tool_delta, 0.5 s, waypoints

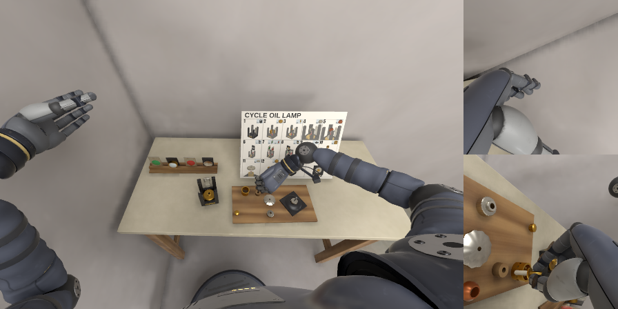R 109 625 346, -47 82 32, -56 0 -83, 0, tips 15 39 124, 16 56 125, 7 44 65, -10 41 57, -21 40 52. L -306 211 324, 63 -2 78, 72 -37 -59, 96, tips 15 12 123, 21 -106 124, 4 -106 125, -13 -107 122, -28 -104 102. Camera 707, 0 78 63, 100 0 0

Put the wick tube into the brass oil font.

R409558503496499495501t502508497i501491497m500501498r499503498l500500500 L500500499
